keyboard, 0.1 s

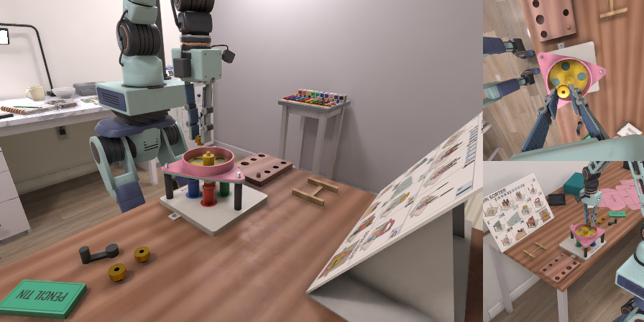R -95 192 600, 0 100 0, 79 0 -62, 27. Base. Camera 1153, 1 40 91, 100 -2 0

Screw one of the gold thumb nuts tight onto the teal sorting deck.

> d4 r1 w13 q10 x6
